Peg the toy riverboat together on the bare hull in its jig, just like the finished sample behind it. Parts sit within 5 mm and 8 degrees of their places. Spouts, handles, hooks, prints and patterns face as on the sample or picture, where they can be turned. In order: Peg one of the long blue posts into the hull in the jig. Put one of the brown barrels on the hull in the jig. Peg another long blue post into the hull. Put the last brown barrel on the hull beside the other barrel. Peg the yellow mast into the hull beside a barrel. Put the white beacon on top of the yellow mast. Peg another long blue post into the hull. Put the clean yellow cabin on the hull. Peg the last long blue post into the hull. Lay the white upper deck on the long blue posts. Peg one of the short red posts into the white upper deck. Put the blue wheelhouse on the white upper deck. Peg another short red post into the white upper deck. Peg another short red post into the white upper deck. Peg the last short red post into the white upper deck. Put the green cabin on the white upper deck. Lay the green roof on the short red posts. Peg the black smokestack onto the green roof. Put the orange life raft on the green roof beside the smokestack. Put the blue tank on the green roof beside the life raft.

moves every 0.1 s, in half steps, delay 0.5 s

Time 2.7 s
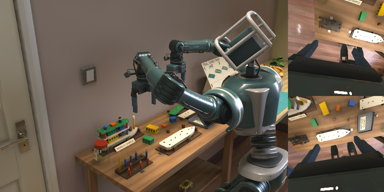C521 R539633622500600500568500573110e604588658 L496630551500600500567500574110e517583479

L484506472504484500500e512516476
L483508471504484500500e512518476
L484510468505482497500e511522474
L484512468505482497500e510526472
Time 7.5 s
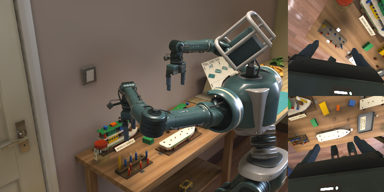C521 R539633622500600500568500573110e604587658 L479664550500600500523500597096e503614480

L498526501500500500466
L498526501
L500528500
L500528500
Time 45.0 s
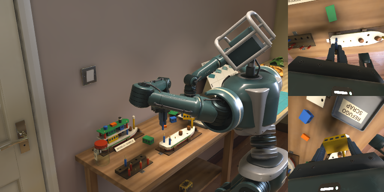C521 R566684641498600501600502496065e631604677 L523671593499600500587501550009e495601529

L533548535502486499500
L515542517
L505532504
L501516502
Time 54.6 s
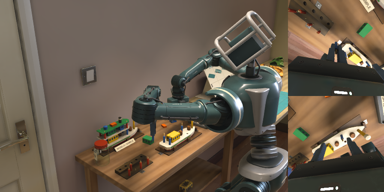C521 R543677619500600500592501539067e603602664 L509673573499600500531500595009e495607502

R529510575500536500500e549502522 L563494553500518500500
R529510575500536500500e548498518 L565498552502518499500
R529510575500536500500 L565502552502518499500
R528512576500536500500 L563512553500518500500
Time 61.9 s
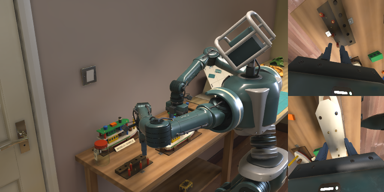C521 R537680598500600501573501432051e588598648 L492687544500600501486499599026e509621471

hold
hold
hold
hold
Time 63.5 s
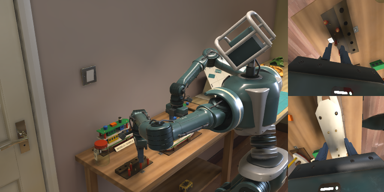C521 R538682598500600502573501432051e587599647 L490694542500600500483500599026e509622472

hold
L500500500502500499474
hold
hold
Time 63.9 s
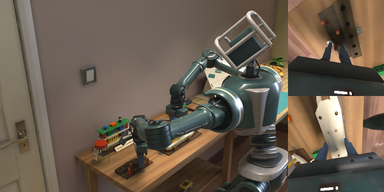C521 R538684598499600501573501432051e587600647 L490699542500600500484500599026e508622473

hold
hold
hold
hold
hold
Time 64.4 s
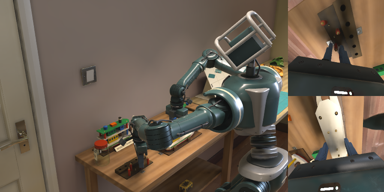C521 R538684598499600501573501432051e587600647 L490699542501600501483500599013e508622472

R500512500
R500520500
R502526499
R502526499
R502526499
R503530501
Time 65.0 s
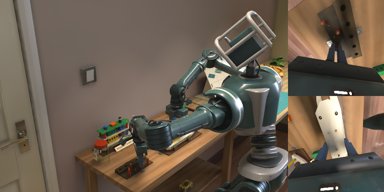C521 R538684598499600501573501432051e587601647 L490699542500600501483500599009e508622472

R502524499
hold
hold
hold
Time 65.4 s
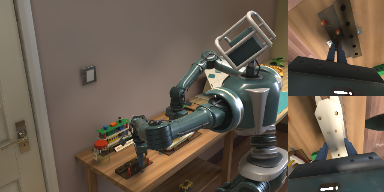C521 R538688598499600502573502432051e586602647 L490699542500600501483500599009e508622473

hold
R502512499500500500511 L498488501
R502504499 L499472503
R499494498 L506452508500502500500
R500490500 L516438519500506500500
R500486500 L532436540500514500500
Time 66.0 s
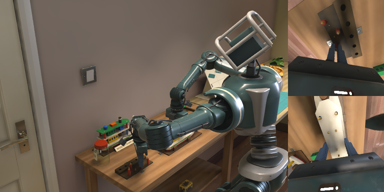C521 R538688598499600502573502432051e586603647 L491699542500600501483500599009e508622473

R499480503 L546444560497522499500
R501470511500502500500 L555452573498526501500
R500464522500504500500 L561462579500528500500e460460575
R501468542500508500500 L566472581502530499500e463456586
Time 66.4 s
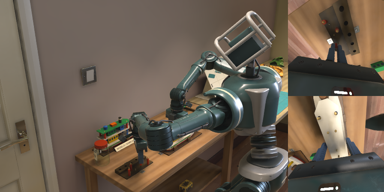C521 R538688598499600502573502432062e586602647 L491691543500600501485499599009e508621472

R503478563500512500480 L565478583501530497500
R503490581500514500500 L566480585499530498500
R503498590500514500500e538498539 L565484583500530500500
R503506593500516500500e536502535 L565486583502530499500
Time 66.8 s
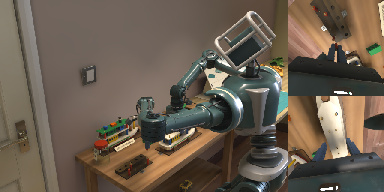C521 R538683600499600502572502431062e589599649 L502679557500600500502500600009e500614485

R503510593500516500500 L563488584502530499500
R504514592499516498500 L565490583502530499500
R504514592499516498500 L566492585502530499500e515484609
R503518590500516500500 L565494583502530499500e526484608
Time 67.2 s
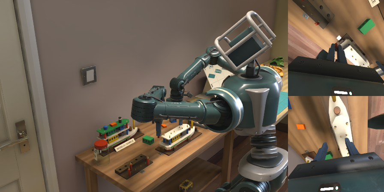C521 R538679615499600502566502425048e597598657 L516674576500600499525501597009e494606509

R504522592500516500500 L563496584500530500500
R503526590500516500500 L556502575500528500500
R503528586500514500500 L546510560502522499500
R502534569500512500500 L530516536502514499500
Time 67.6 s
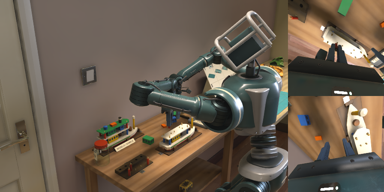C521 R539681635500600501556501417042e605601665 L531672595501600500546500589009e495602534

R500536552501510502500 L514520518
R499532530
R501524511
R501512502
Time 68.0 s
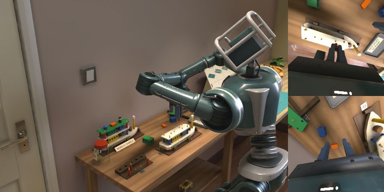C521 R540686655500600500545500411042e610606670 L544671612501600499565500576009e502602554

R500504500 L500500500
hold
hold
hold
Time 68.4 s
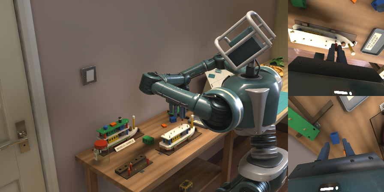C521 R540693665500600500540500408042e610611671 L547674616501600500568500574009e503604557

R500506500 L498510501
R498516501499500498500 L498520501502502499500
R498528501 L500522500
R500534500 L499520498
R500528500 L500518500
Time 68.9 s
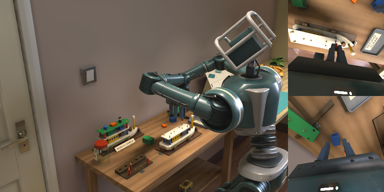C521 R540694665500600501540501408042e610611671 L547674616501600500568499574009e503604557

R498520501 L499526498
R498512501 L498534496
L498540496
L498540496
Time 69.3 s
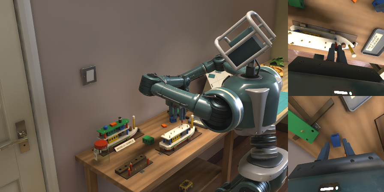C521 R540699665501600500540500408042e609615671 L547678616501600501568498573009e503606557

R498502501500500500460
R498502501500500500460
R499500503500500500462
hold
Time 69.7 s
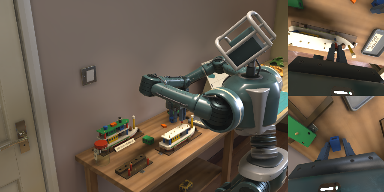C521 R540702665500600500540500409042e608616671 L547678617501600502568498573009e503606557

hold
hold
hold
hold
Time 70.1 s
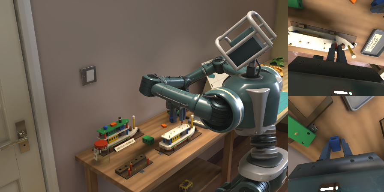C521 R540702665500600501540501409026e608616671 L547678617501600502568498573009e503606557

hold
hold
R496504505
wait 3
L498520496498500501500
L499504498500500500500e502492499
L500494500
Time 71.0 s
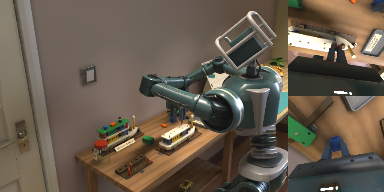C521 R540702666500600501540501408026e608616671 L547678617501600502568498573009e503607557

L500490500
L500490500
hold
hold
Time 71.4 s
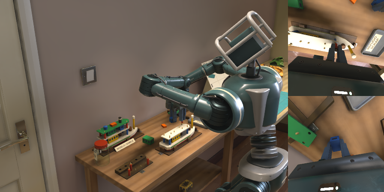C521 R540702666500600501540501409026e608616671 L547678617500600502568498573009e503606557

hold
hold
hold
hold
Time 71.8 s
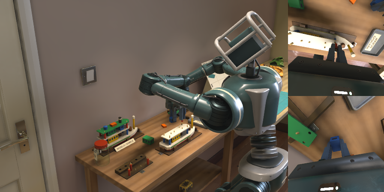C521 R540702666500600501540501409026e608616671 L547676617501600502568498573009e503605557

hold
L499502498
L500504496498500501500
L500506496
L501506497
L500510500
L498516501
L501518502
L500526500
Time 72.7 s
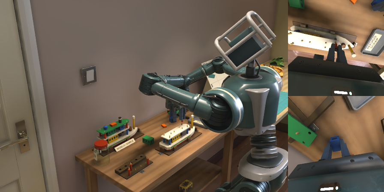C521 R540702666500600501540501409026e608616671 L547677616500600502568499573009e503605557

L499534498498500501500
L498540496
L498542496
hold
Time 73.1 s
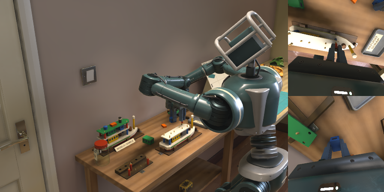C521 R540702666500600501540501409026e608616671 L547678616500600502568498573009e503605557

hold
hold
hold
L499520498499500498500
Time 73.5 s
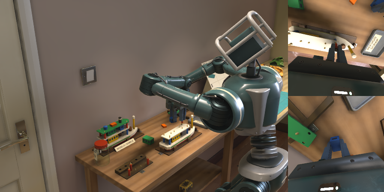C521 R540702665500600501540501409026e608616671 L547678617499600504568498573009e503605558

L502478504503500501500
L501470506
L500474504
hold
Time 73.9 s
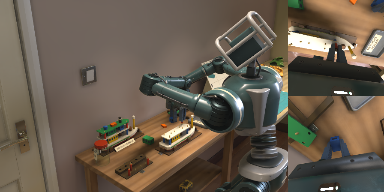C521 R540702666500600501540501409026e608616671 L547681616499600502568499573009e503607558

L500496500
hold
hold
hold
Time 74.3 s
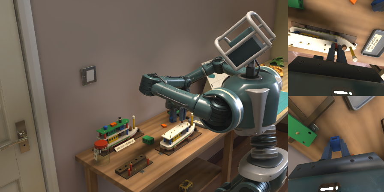C521 R540702666500600501540501409026e608616671 L547677617499600503568499573009e503605557

hold
hold
L499500498
L498500496
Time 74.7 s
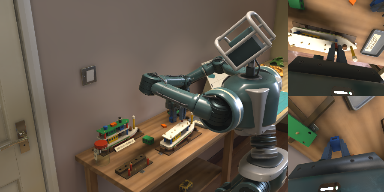C521 R540702666500600501540501409026e608616671 L547677617499600503568498573009e503605557

L498502496498500501500
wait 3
L498502501
L498506501
L500508500
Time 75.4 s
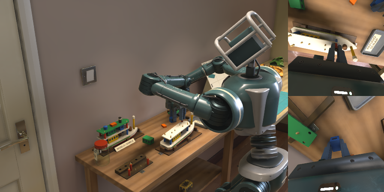C521 R540702666500600501540501409026e608616671 L547677616499600503568499573009e503605557

L498510501
hold
L500502500
L500502500
L500506500
L500508500
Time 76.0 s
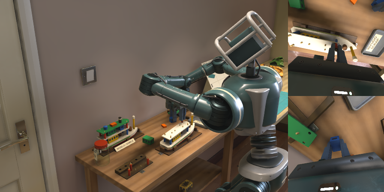C521 R540702666500600501540501409026e608616671 L547678616499600502568499573009e503606557

L500508500
L500508500
L500510500
hold
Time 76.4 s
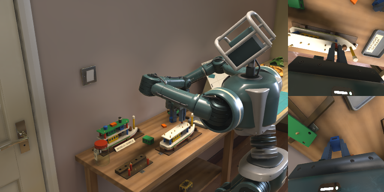C521 R540702666500600501540501409026e608616671 L547679616499600502568499573009e503606558

L500508500499500498500
hold
L502506499
hold
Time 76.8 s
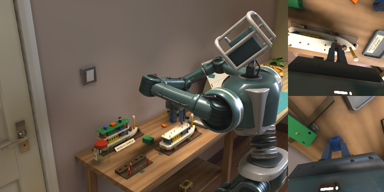C521 R540702666500600501540501409026e608616671 L547680616498600503568499573009e503607558

L504508498
L503508496
L501508497
L498506501
L498502501
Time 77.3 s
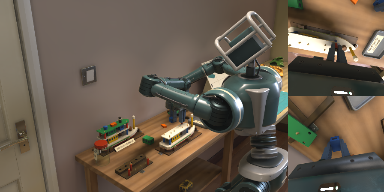C521 R540702666500600501540501409026e608616671 L547680617499600503568499573009e503607558

L500504500
L500506500
L500510500
L500512500498500501500
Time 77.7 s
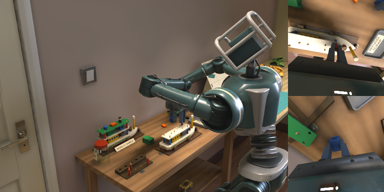C521 R540702666500600501540501409026e608616671 L547681616499600502568499573009e503607558

L500514500
L499514498
L499516498497500499500
hold
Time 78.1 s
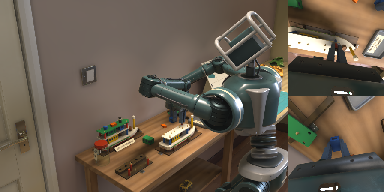C521 R540702666500600501540501409026e608616671 L547681616499600503568499573009e503608558

hold
hold
L499514498497500499500
L501510497
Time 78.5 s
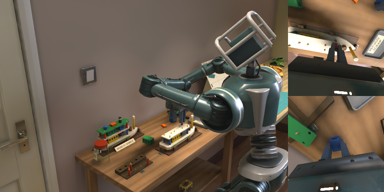C521 R540702666500600501540501409026e608616671 L547681616499600502568500573009e503608558

L501508497498500501500
hold
L500508496
L498508496
hold
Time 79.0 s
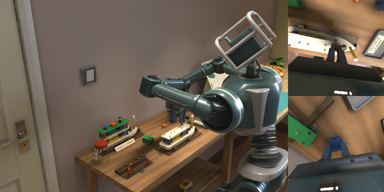C521 R540702666500600501540501409026e608616671 L547681616499600501568500573009e503608558

L497506499
L498508501
L499508503
L502508504
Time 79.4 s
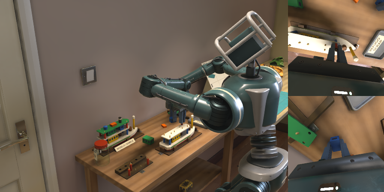C521 R540702666500600501540501409026e608616671 L547681616499600501568500573009e503608558

hold
L503506501
L503506501
L504506500
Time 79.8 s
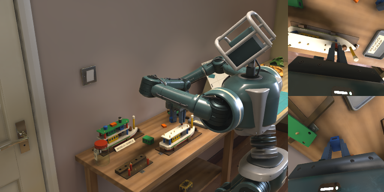C521 R540702666500600501540501409026e608616671 L547681616499600500568501573009e503608558

L504506498
L505508497
L504508495
L502506495
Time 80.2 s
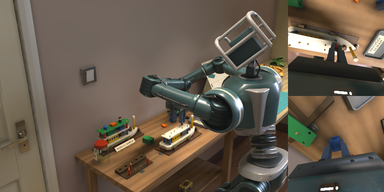C521 R540702666500600501540501409026e608616671 L547681616499600500568501573009e503608559

hold
L499508494
L497508495
hold
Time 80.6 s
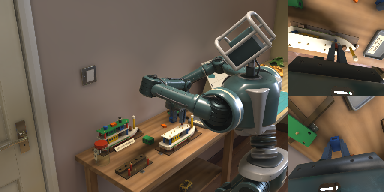C521 R540702666500600501540501409026e608616671 L547681616498600501568501573009e503608559

L496508497
L496508500
L494508501
L495508503
